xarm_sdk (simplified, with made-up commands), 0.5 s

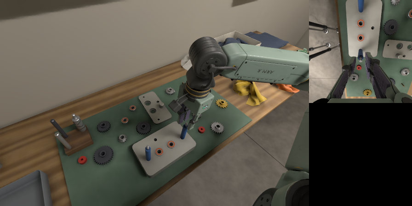R 549 -31 992, 0 0 -100, 100 -1 0, 25. Base. Camera 369 227 1421, 54 -37 -75, -55 -83 1
arm.set_servo_cartesian([548.9, -31.1, 992.4, 180.0, -0.2, 89.2])
arm.set_gripper_position(180)
base.move(0.0, 0.0, 0.0)

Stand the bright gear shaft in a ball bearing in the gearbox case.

arm.set_servo_cartesian([594.2, 50.6, 1038.9, 180.1, -0.2, 89.2])
base.move(-0.2, -0.2, 0.0)
